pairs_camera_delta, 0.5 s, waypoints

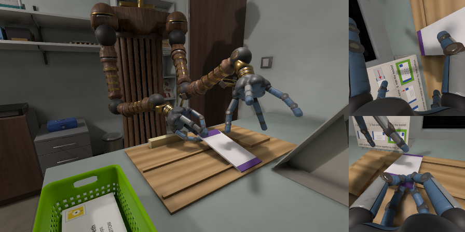R 119 79 698, 74 52 -43, -62 77 -12, 6, tips 0 -13 177, 11 -3 176, -2 13 177, -12 2 177. L 291 18 571, 6 91 -41, -83 27 49, 195, tips 0 111 179, 144 0 159, 0 -109 179, -143 0 160. Base. Camera 330, -2 -96 -26

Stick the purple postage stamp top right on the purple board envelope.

R: position x=-31 y=-34 z=-12 rotation rx=-2.8 ry=-0.4 rz=-1.3 grip=-6 thumb thumb_x=-2 thumb_y=+28 thumb_z=-20 index index_x=-32 index_y=+19 index_z=-26 middle middle_x=+5 middle_y=-42 middle_z=-36 ring ring_x=+41 ring_y=-14 ring_z=-35 | L: position x=+0 y=-15 z=+28 rotation rx=+1.1 ry=-4.5 rz=+0.5 grip=-24 thumb thumb_x=+0 thumb_y=-17 thumb_z=+0 index index_x=+1 index_y=+0 index_z=-2 middle middle_x=+0 middle_y=+15 middle_z=+0 ring ring_x=-3 ring_y=+0 ring_z=-2 | base forward=+0 left=+0 turn_left=+0.0
